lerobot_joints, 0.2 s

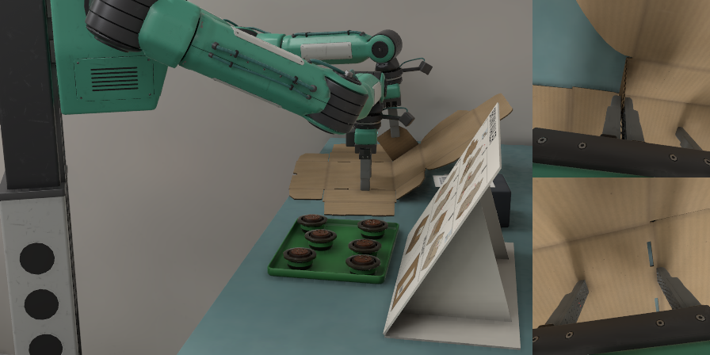R joints 64 -1 -84 66 -117 84 -95, 593 107 895, 0 0 -100, -32 -95 -1, 91. L joints 57 34 -57 77 58 -87 15, 711 259 960, 13 -4 -99, -32 -95 0, 3. Torso joints 766. Base. Camera 38 -1740 1475, 17 94 -29, 98 -18 -2
{"right_j1.pos": 63.5, "right_j2.pos": -0.6, "right_j3.pos": -84.4, "right_j4.pos": 66.3, "right_j5.pos": -116.8, "right_j6.pos": 84.2, "right_j7.pos": -94.5, "right_grip.pos": 83, "left_j1.pos": 56.7, "left_j2.pos": 33.6, "left_j3.pos": -57.2, "left_j4.pos": 76.6, "left_j5.pos": 58.1, "left_j6.pos": -87.1, "left_j7.pos": 15.1, "left_grip.pos": 3, "t1.pos": 765.8, "forward.pos": 0.0, "left.pos": 0.0, "turn_left.pos": 0.0}

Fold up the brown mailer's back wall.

{"right_j1.pos": 62.6, "right_j2.pos": -0.8, "right_j3.pos": -84.7, "right_j4.pos": 65.0, "right_j5.pos": -117.4, "right_j6.pos": 82.9, "right_j7.pos": -93.8, "right_grip.pos": 83, "left_j1.pos": 53.8, "left_j2.pos": 37.2, "left_j3.pos": -56.6, "left_j4.pos": 82.6, "left_j5.pos": 58.7, "left_j6.pos": -86.6, "left_j7.pos": 15.6, "left_grip.pos": 1, "t1.pos": 764.8, "forward.pos": -0.1, "left.pos": -0.1, "turn_left.pos": 0.0}
